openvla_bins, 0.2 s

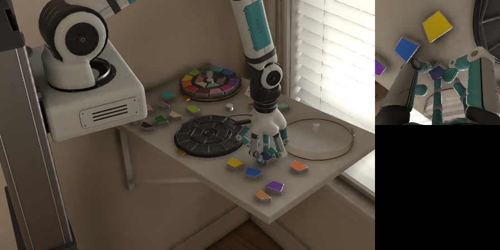R 212 82 1609, 8 85 53, 68 -43 59, 29, tips 0 -23 147, 26 -9 108, 13 18 147, -12 18 147, -25 -9 108. Base. Camera 956, -8 -84 -53

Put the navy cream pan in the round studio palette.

128 128 128 128 128 128 23 128 128 128 128 128 128 128 128 128 128 128 128 128 128 128 128 128 128
